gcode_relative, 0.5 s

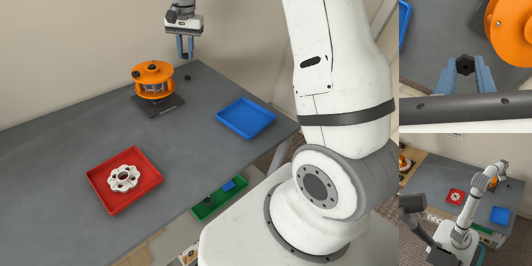R 630 -109 198, 0 0 -100, 78 62 0, 23. Base. Camera 44 282 541, 55 -43 -72, -61 -79 0

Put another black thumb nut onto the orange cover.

G91 G1 X14.5 Y54.7 Z-19.2 A-0.1 B0.0 C26.1 S15.4
